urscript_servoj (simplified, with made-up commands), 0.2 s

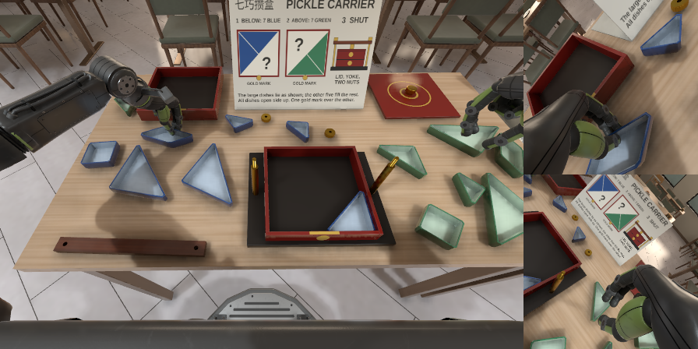R joints 102 94 -76 121 99 -76 7, 369 -370 220, -1 0 -100, 93 38 -1, 18, tips 15 30 124, 24 63 125, 7 63 125, -10 40 66, -22 39 59. L joints 74 47 -77 81 72 -61 16, 585 258 23, -14 5 -99, -94 32 15, 0, tips 15 -40 124, 24 -54 126, 6 -55 125, -10 -40 64, -21 -39 58. Torso joints 361. Base. Head 0 55. Camera 94 -1 499, 57 0 -82, 0 -100 0
right: servoj([1.7775, 1.6490, -1.3328, 2.1127, 1.7293, -1.3239, 0.1141])
right: rq_move(207)
right: set_thumb([0.015, 0.030, 0.124])
right: set_index([0.024, 0.063, 0.125])
right: set_middle([0.007, 0.063, 0.125])
right: set_ring([-0.010, 0.040, 0.066])
right: set_little([-0.022, 0.039, 0.059])
left: servoj([1.2910, 0.8268, -1.3504, 1.4200, 1.2509, -1.0693, 0.2806])
left: rq_move(255)
left: set_thumb([0.015, -0.040, 0.124])
left: set_index([0.024, -0.054, 0.126])
left: set_middle([0.006, -0.055, 0.125])
left: set_ring([-0.010, -0.040, 0.064])
left: set_little([-0.021, -0.039, 0.058])
set_torso([0.361])
set_base([0.000, 0.000, 0.0000])
set_head([-0.0004, 0.9606])

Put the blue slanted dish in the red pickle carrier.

right: rq_move(206)
right: set_ring([-0.010, 0.041, 0.066])
right: set_little([-0.021, 0.039, 0.060])
left: servoj([1.3121, 0.8312, -1.3400, 1.4323, 1.2606, -1.0980, 0.2831])
left: set_thumb([0.017, -0.056, 0.118])
left: set_index([0.022, -0.046, 0.123])
left: set_middle([0.006, -0.048, 0.122])
left: set_ring([-0.010, -0.040, 0.061])
left: set_little([-0.020, -0.039, 0.055])
set_base([0.000, 0.000, 0.0001])
